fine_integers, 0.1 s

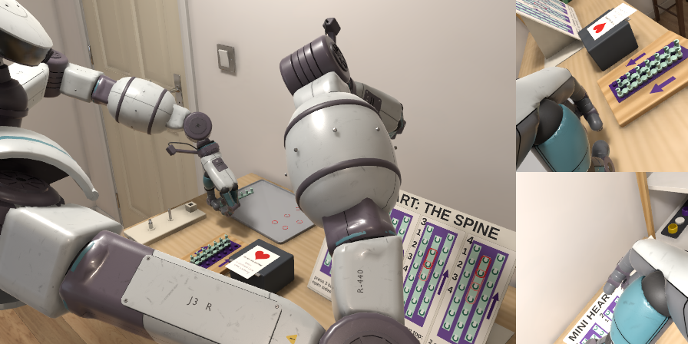R 699 -197 455, 41 67 -62, 67 -68 -30, 46, tips 20 13 152, 21 103 153, 9 54 93. L 634 294 62, -2 5 -100, -19 98 5, 6, tips 24 -39 133, 26 -77 135, 9 -55 93. Camera 20 -893 832, 48 76 -44, 83 -55 -5
69949,-19743,45521,-22899,-7483,-8826,4568,1979,1281,15196,2112,10341,15281,854,5436,9287,63403,29416,6160,3013,-31072,-764,591,2391,-3948,13331,2630,-7687,13530,894,-5471,9259

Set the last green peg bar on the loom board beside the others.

69936,-19759,45484,-22894,-7482,-8821,4561,1973,1278,15191,2107,10345,15277,856,5430,9290,66934,33000,6128,2756,-31170,-589,627,2407,-4018,13327,2588,-7714,13528,893,-5480,9259
